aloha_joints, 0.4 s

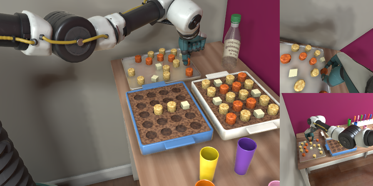R joints 64 9 35 23 -60 -31, 720 -283 26, -1 0 -100, 94 34 -1, 8, tips 15 31 124, 15 64 125, 7 44 65, -9 41 58, -21 39 52. Torso joints 259. Base. Camera 71 -700 487, 55 56 -61, 67 -74 -8
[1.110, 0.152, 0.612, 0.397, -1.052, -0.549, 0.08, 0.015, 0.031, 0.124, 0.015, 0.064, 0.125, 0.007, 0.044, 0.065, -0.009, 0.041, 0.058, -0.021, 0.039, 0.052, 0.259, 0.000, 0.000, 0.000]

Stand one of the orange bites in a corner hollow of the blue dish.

[1.072, 0.160, 0.742, 0.396, -1.133, -0.512, 0.00, 0.016, 0.041, 0.121, 0.016, 0.054, 0.123, 0.007, 0.045, 0.062, -0.010, 0.042, 0.057, -0.021, 0.041, 0.051, 0.259, 0.000, 0.000, 0.000]
